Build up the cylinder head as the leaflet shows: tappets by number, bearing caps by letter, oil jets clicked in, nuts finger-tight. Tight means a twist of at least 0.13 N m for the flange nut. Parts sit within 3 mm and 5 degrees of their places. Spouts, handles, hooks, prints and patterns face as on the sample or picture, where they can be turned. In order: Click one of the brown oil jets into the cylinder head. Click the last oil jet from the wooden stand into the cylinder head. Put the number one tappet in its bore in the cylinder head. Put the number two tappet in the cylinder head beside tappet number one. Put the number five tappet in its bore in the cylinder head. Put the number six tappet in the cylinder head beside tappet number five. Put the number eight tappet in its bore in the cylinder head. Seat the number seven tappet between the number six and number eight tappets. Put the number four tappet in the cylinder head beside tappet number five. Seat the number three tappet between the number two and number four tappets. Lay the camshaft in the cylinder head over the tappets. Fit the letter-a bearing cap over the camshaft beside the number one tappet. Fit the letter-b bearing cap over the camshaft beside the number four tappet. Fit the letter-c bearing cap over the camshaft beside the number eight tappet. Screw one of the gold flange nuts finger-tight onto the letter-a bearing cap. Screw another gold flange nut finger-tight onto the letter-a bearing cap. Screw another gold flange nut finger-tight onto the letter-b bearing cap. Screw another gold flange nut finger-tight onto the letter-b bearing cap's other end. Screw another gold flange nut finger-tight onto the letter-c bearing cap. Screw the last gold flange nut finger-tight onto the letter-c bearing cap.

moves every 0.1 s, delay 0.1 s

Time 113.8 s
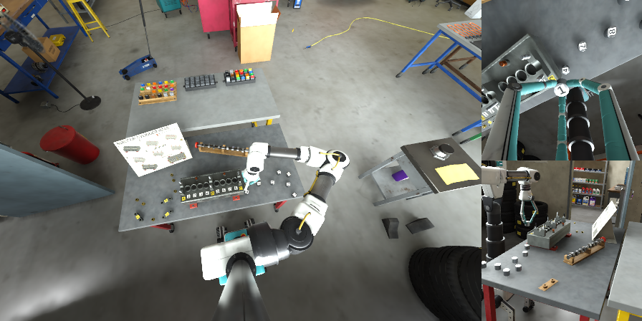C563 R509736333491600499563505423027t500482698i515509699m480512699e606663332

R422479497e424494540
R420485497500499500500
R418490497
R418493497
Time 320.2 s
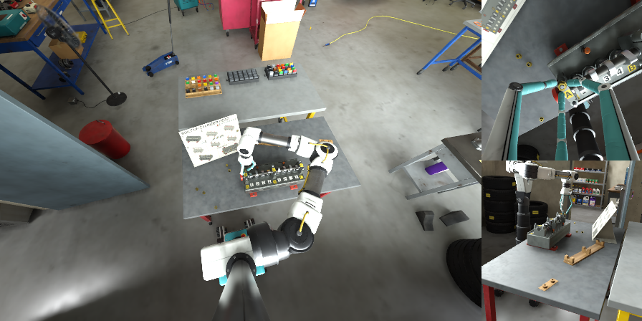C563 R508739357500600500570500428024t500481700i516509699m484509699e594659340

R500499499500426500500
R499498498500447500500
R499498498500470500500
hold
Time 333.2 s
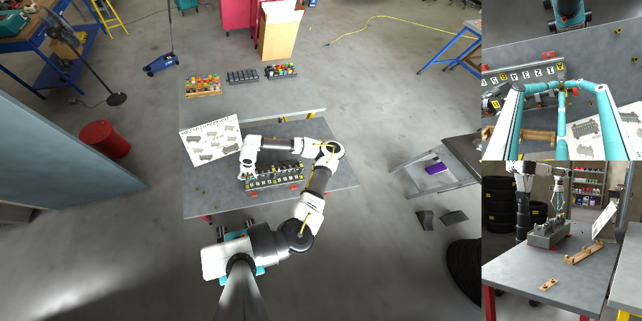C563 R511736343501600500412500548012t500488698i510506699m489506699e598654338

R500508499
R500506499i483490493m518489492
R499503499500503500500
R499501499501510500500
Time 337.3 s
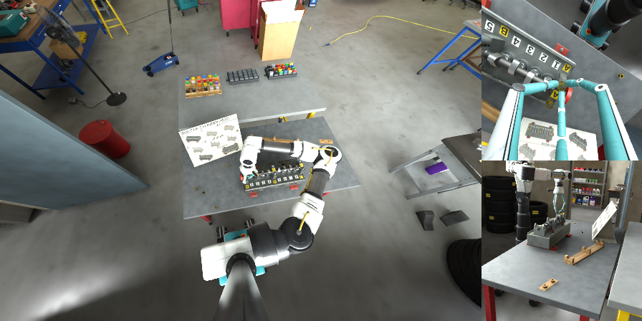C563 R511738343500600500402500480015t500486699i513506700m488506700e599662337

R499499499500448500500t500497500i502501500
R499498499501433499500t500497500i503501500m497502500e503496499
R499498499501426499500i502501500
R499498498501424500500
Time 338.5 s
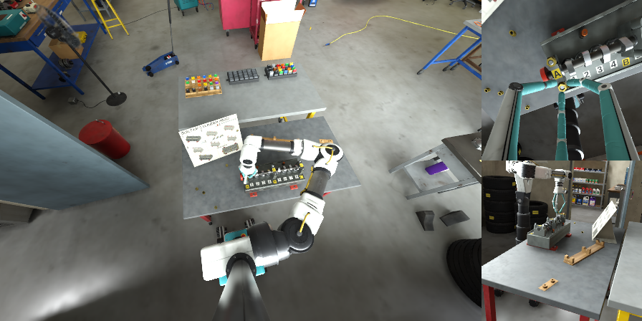C563 R511737343500600500581500441024t500482699i516509699m484509699e599658337

R500498499500423500500
R500498499500423499500e502496499
R499499499500423499500
R499499499500423500500
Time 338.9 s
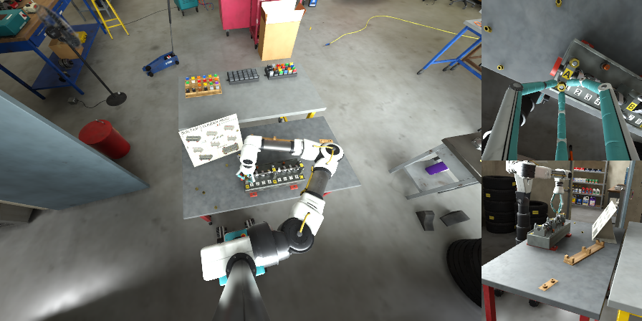C563 R511737343500600500597500524024t500482699i516509699m484509699e599658337

R499499498500423500500e502497498
R500499498500424500500
R499498498500424500500
R499499499500423500500
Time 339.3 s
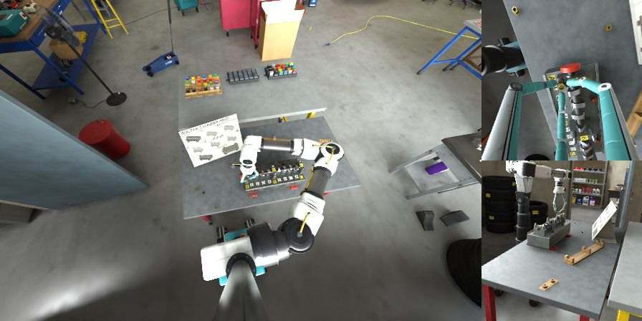C563 R511737343500600500544500590024t500482699i516509699m484509699e598657338

R499498499500423500500e503497498
R499499499500423500500
R499498499500427500500
R499499498500448500500
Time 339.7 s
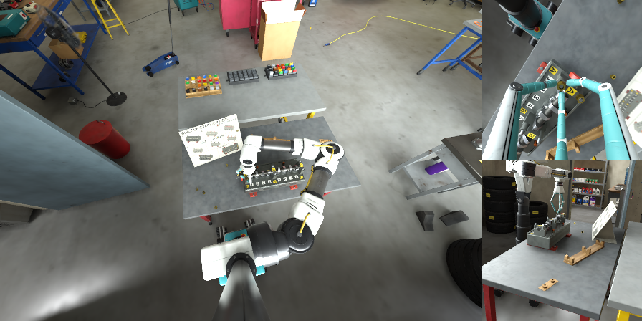C563 R511738343500600500459500591024t500482699i516509699m484509699e599656338

R499499499500471500500
hold
hold
hold
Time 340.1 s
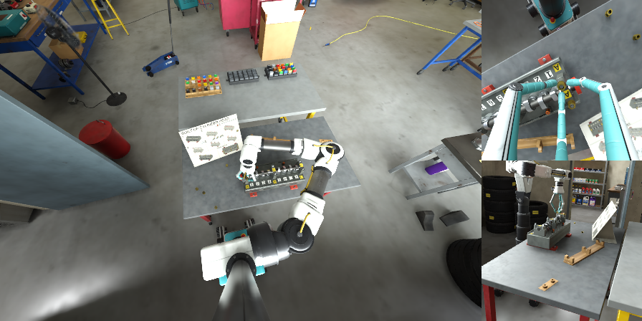C563 R511738343500600500430500571024t500482699i516509699m484509699e599656338

hold
R499498498500501500500t500505500i496498500m504498500
R499498498500502500500
R499498499501503500500t500505500i496498500m504498500
R499499499t500499500i496498500m504497500
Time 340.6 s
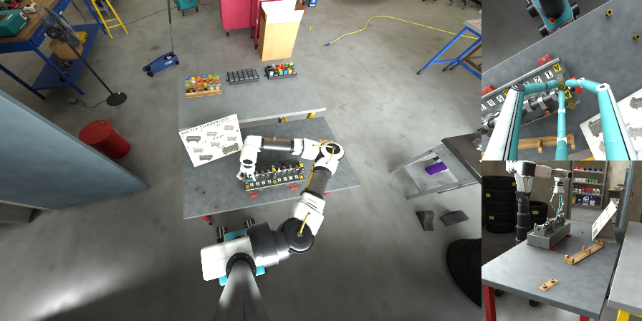C563 R511737343500600500431500572017t500486700i513507699m487508699e599656338

R499499499500503500500t500499500i496498500m504497500
R499499499500504500500i496498500m500499500
R499499498500510500500t500506499i495497498m505497498
R499499498500519500500t500511497i488494495m513493495e503498498
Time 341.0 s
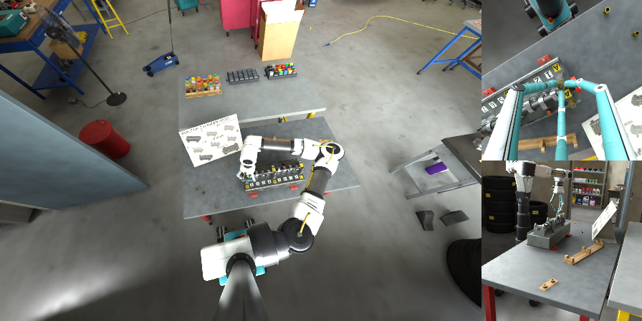C563 R511737343500600500434500575015t500484700i511506700m488507700e599656337

R499499498500538500500t500512496i487493494m515492494
R499499499500555500500i487493494m514491494
R499500498500568500500
R499499498500573500500e504502498
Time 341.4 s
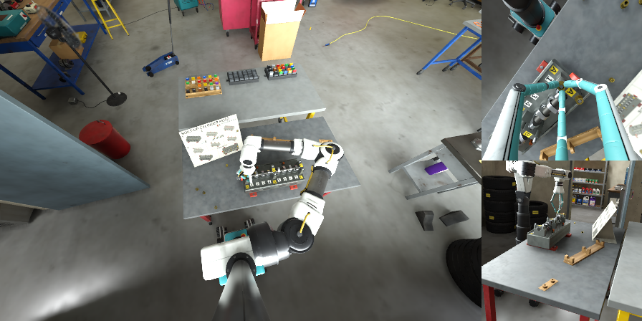C563 R511738343500600500472500596012t500487699i510506699m490507700e598657338

R499499498500575500500
R499499499500575500500
R499499499500575500500
R499499499500575500500t500509497i486494495m513490494e503501498
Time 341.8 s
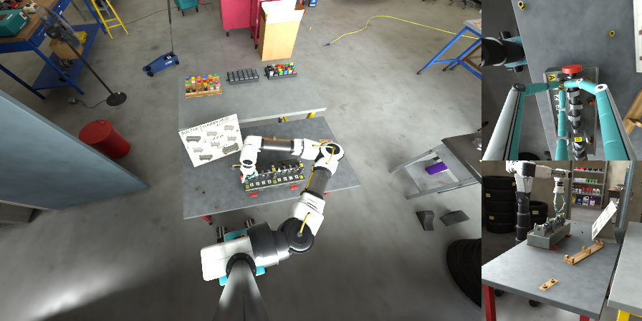C563 R511737343500600500553500585012t500487699i511506699m490507700e599656337

R499499498500575500500
R498499498500575500500t500510496i485493494m514489493
R498499498500575500500t500509497i486494495m513490494
R499499499500575500500t500510497i485493494m514489494
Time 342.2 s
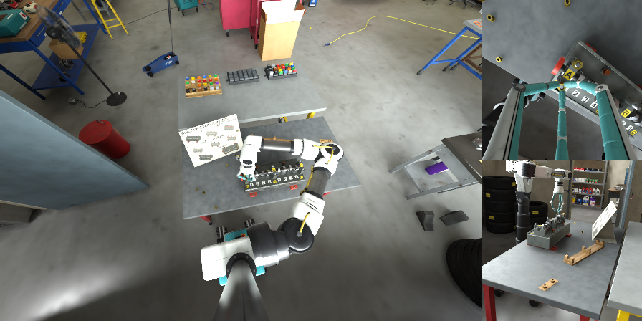C563 R511737343500600500599500515012t500488699i511506699m490507699e598657337

R499499499500575500500t500511496i482492493m516488493e502501498
R499499499501575500500t500513496i481491492m517487492
R498499498501575500500t500514495i480491491m518487491
R498499499500575500500t500509497i486494494m513490494
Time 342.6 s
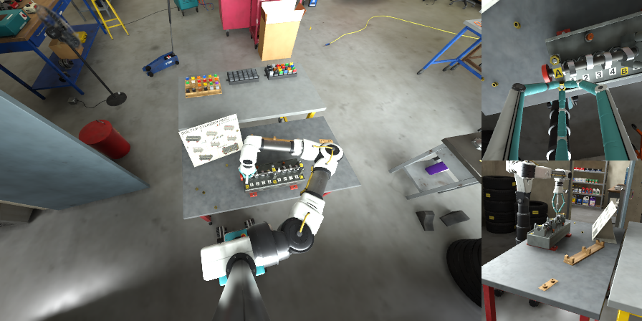C563 R511737343500600500577500436012t500488699i510506699m490507699e598658337

R498500499500576500500
R499500499500576500500t500510497i483493494m514489494e502503498
R499499499500575500500t500512496i481492493m516488493
R499499499500575500500t500513495i479491492m518487492
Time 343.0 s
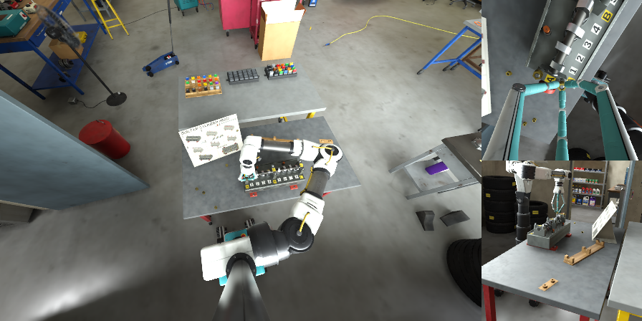C563 R511737343500600500501500400012t500488699i511507699m490507699e598659337

R499499499500575500500
R499500499500575500500
R498500499500575500500e502503498
R498499499500572500500t500512496i482492493m516488493
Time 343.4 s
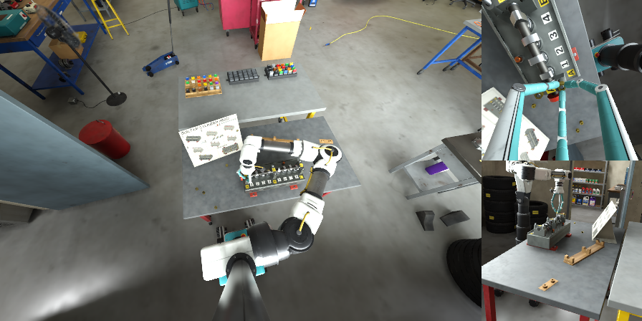C563 R511737343500600500426500433012t500488699i510506699m490507699e599661337

R499499499500552500500t500514495i480491492m518488491
R499499499500529500500
hold
Rt500509497i486495495m512491495
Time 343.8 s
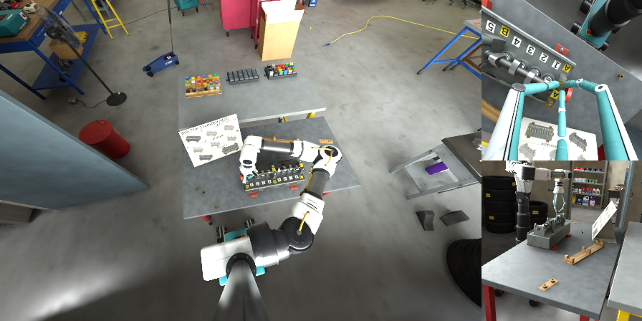C563 R511738343500600500402500482012t500488699i510506699m490507699e598662337

hold
Rm513491495
R499499499501499500500t500505499i493497498m507495498
R499499499501498500500t500501500i500499500m501500500
R499499499500496500500t500499500i501500500m499500500
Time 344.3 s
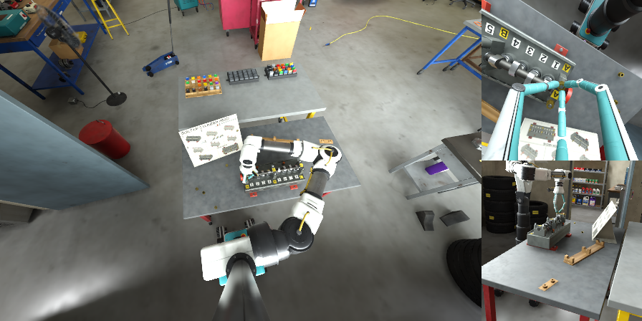C563 R511738343500600500401500483012t500487699i510507699m490507699e599662337

R499500499500493500500t500499500i501501500m499501500
R499500499500479500500t500498499i501501499m498501499
R499500498500458500500t500498500i502502500
R499499498500440499500t500498500m498501500e503496499
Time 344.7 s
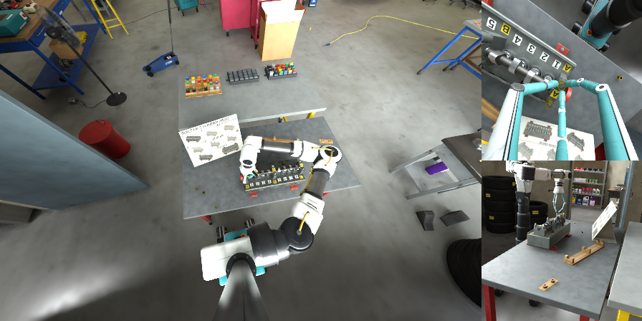C563 R511738343500600500403500475017t500485699i513508699m488508699e599662337

R499499498500429499500i502501500m498501500
R499498499500425500500t500499500m498501500
R499498499500424500500i501500500m498501500e504496498
R500499499500424500500t500499500i501500500
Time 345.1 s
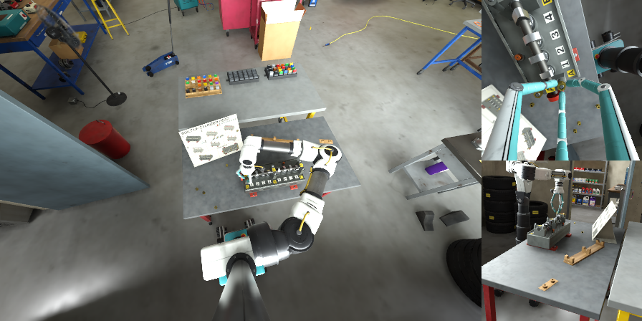C563 R511738343500600500445500416021t500483699i515509699m486509699e598661337

R499499499501424500500
R499499498500424500500e504495498
R499498498500424500500
R499498499500423500500
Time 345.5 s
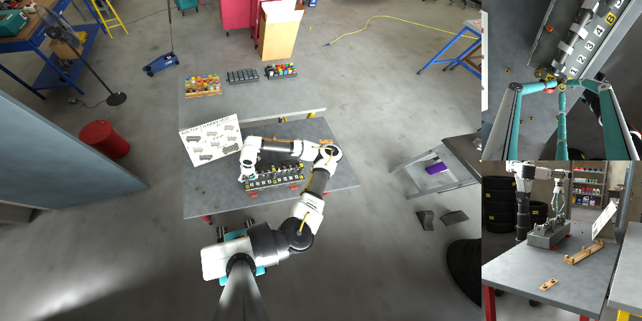C563 R511738343500600500528500404023t500482699i515509699m485510699e599660337

R499499499500423500500
R499499499501423500500e504496498
R499499499501424500500
R499499498500424500500
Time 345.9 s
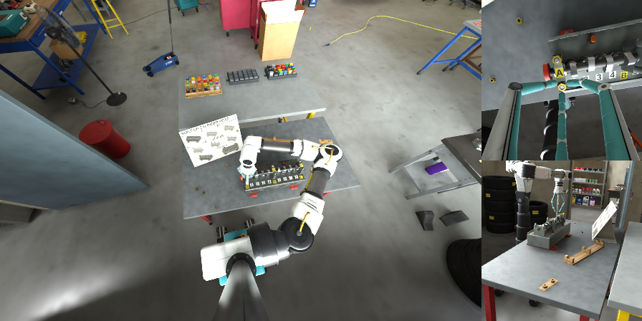C563 R511738343500600500592500460023t500482699i515509699m485510699e599659337

R499499498500424499500
R499499499500423499500e503497499
R499498499500423500500
R499498499500424500500
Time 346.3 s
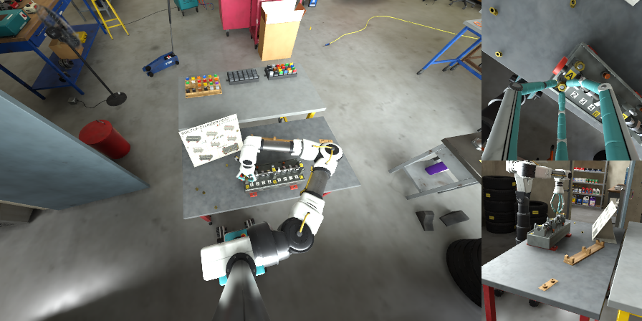C563 R511738343500600500590500544023t500482699i515509699m485510699e598658338

R500499499500424500500
R500499499500424500500e502496498
R499499499500423500500
R499499498500423500500
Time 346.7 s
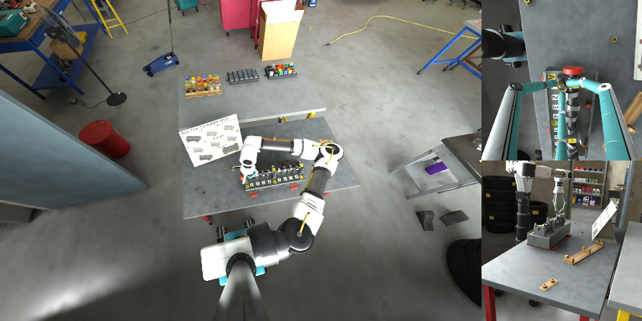C563 R511738343500600500525500597023t500482699i515509699m485510699e598657338

R499499498500424500500
R499499499500437499500
R499499499500460500500
R499499499500481500500
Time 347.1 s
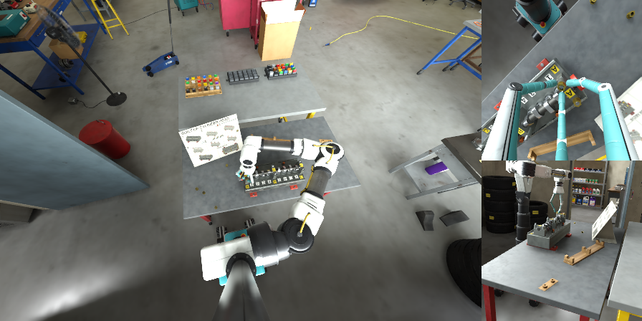C563 R511738343500600500444500583023t500482699i515509699m485510699e598656338

hold
hold
hold
R499499499500506500500t500502500i498499500m501499500e503497498
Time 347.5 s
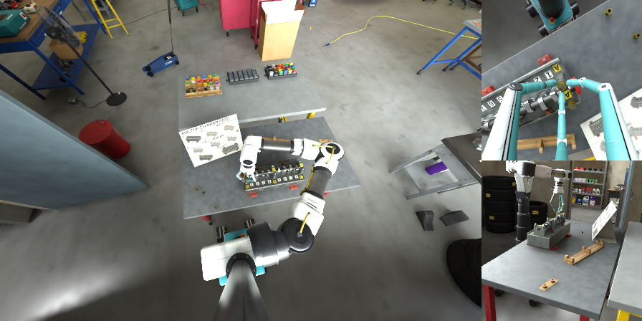C563 R511738343500600500431500572023t500482699i515509699m485510699e599656338

R499499499500510500500t500504500i497498500m503498500
R499498499501510500500i497498500
R499499498501507499500t500504500i497498500m503498500
R499499498500505499500t500499500i497498500m503498500
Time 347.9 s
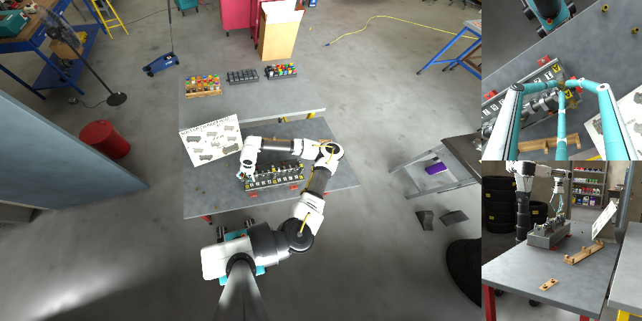C563 R511739343500600500437500578017t500485699i513507699m487508699e598656338

R499499499500505500500i497498500
R499499499500511500500t500501500i499500500m501499500
R500499499500519500500t500508498i492496497m508495497
R500499498500537500500t500513496i485492494m514491494
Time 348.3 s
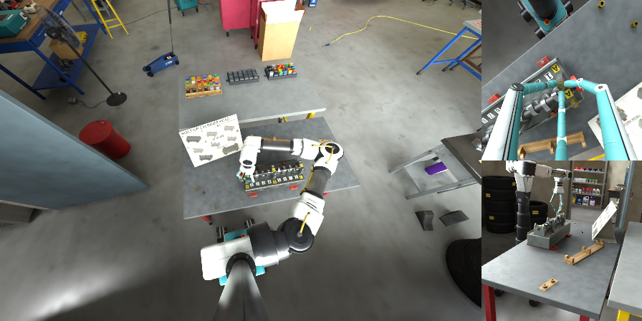C563 R511738343500600500443500582016t500484699i511506699m488507699e598656338

R499499499500554500500t500515495i481490492m518488492
R499499499500566500500i481490492e504502498
R499499499500571500500
R499499499501573500500
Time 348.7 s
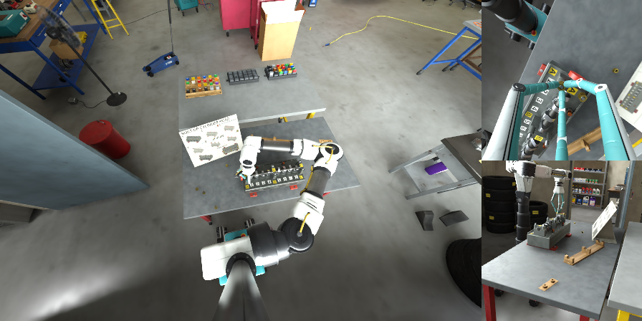C563 R511738343500600500491500600012t500488699i511505699m490507699e598657338

R499499498501574500500
R499499498501574500500e504501498
R499499498500574500500
R499499499500574500500
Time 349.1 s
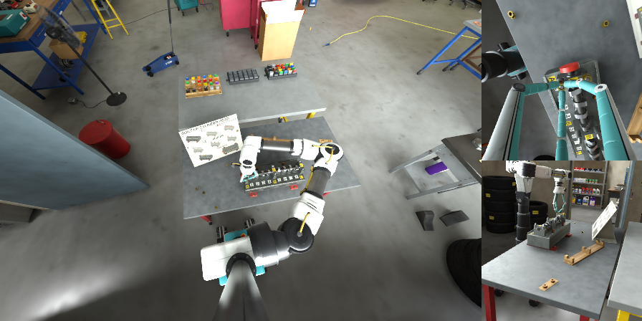C563 R511738343500600500568499574012t500488699i511506699m490507699e598657338

R499499499500574500500
R499499498500574500500e503502498
R499499498501574500500
R499499498501574500500i481491491
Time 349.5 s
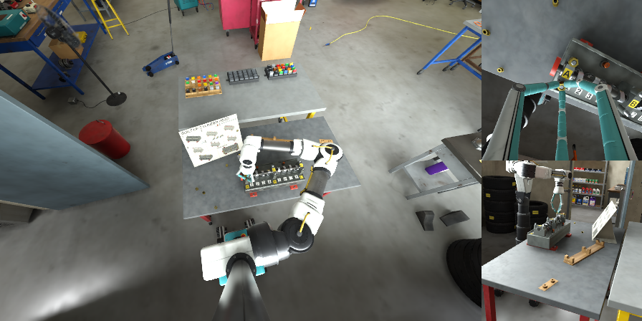C563 R511738343500600500600500499012t500488699i511506699m490507699e598658337

R499499498501574500500
R499499498500574501500
R498500498500574501500e504504497
R498499499500574500500
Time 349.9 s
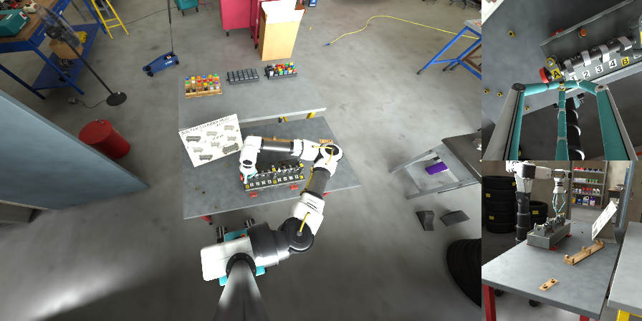C563 R511738343500600500566500425012t500488699i511506699m490507699e599659337

R498499499500573500500
R498499499500573500500i481492492e503503498
R499500499500574500500
R499500499500574500500
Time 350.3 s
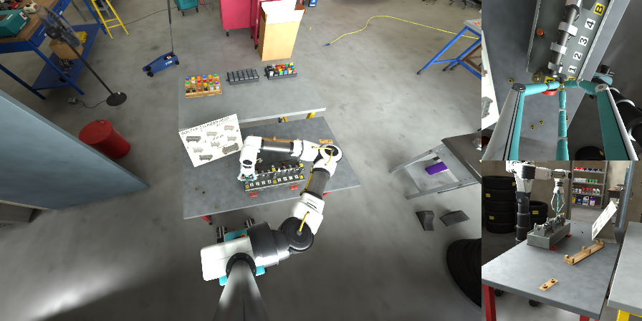C563 R511738343500600500488500401012t500488699i511506699m490507699e598660337

R498500499500574500500e503503498
R498499499500574500500
R498499499500570500500
R499499499500551500500
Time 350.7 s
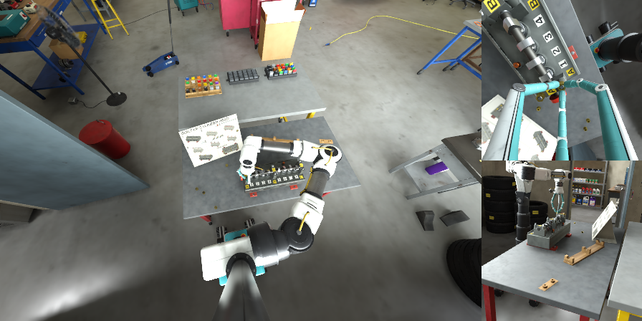C563 R511738343500600500418500443012t500488699i511506699m490507699e598661337

hold
hold
hold
hold
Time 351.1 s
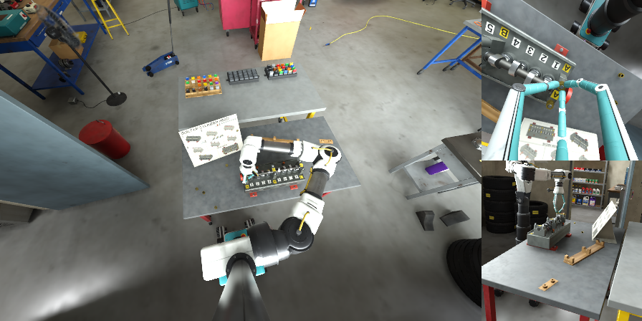C563 R511738343500600500401500483012t500488699i511506699m490507699e598662337

hold
Rt500507498i490496497m509494497
R498500499500498500500t500499500i500500501m500500501
R498500499500495500500i501500500m499500500
R498500499500488500500t500499500i501501500m499501500
R499500499500469500500t500499499i501501499m498501499e503496498
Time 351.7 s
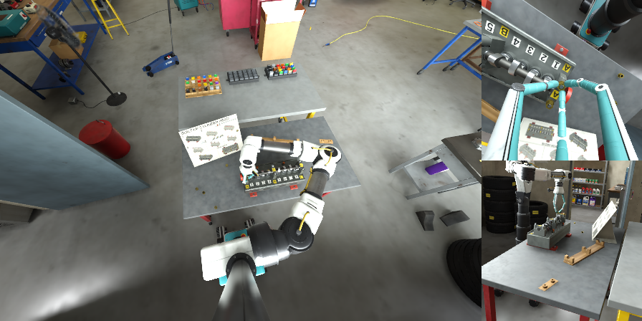C563 R511738343500600500402500480015t500485699i512506699m489507699e598662337

R499499498501448500500t500498500i502502500m498502500
R499498498501433500500t500498500m498501500
R499498498500426499500i501501500
R500498499500424499500
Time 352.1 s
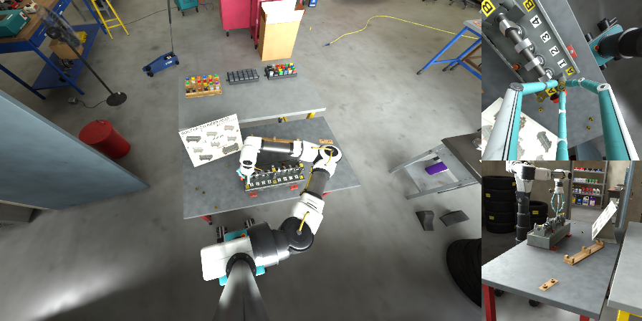C563 R511738343500600500428500431020t500483699i514508699m487509699e599661337

R499499499500424499500e504495499
R499499499500424500500i501500500m498500500
R500499499500424500500t500499500i501501500
R499499499500423500500i502501500
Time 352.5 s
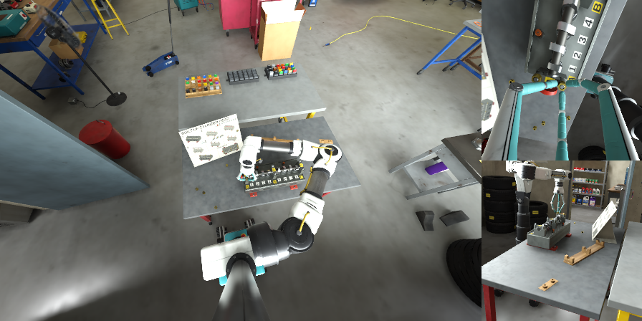C563 R511738343500600500506500400021t500483699i515508699m485509699e598660337

R499499499500423500500e504495498
R499498498500423500500
R499498498500424500500
R499499498500424500500
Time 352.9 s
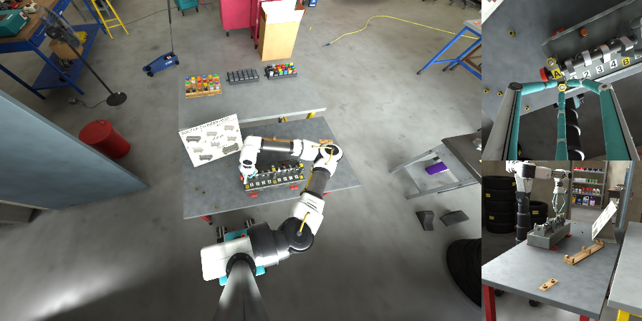C563 R511738343500600500581500441024t500482699i516509699m485509699e598659337

R500499499500424500500
R500499499500424500500e503496498
R499499499500424500500
R499499499500423500500
